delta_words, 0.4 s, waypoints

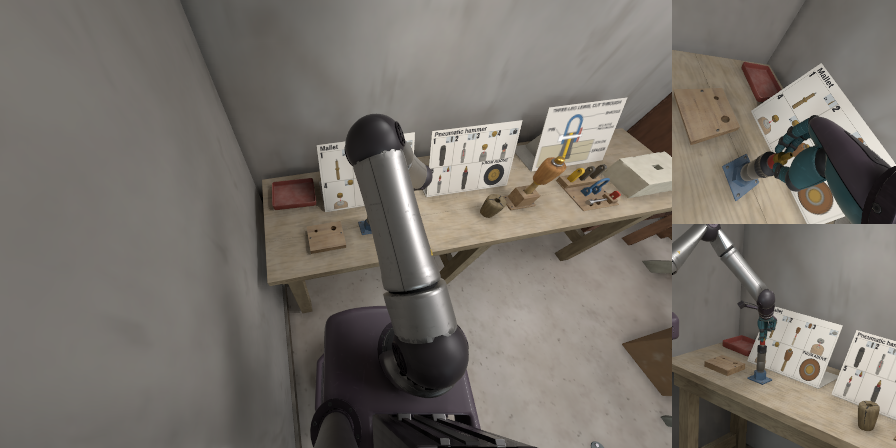R 150 746 585, -1 100 3, -71 -3 71, 13, tips 15 33 124, 24 61 125, 6 62 125, -10 43 56, -22 41 51. Camera 946, 0 84 54, 100 0 0

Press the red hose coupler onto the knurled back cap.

R up 4 tipnear 1 close 12t502521494i498490497m499489497r501499501l501499501
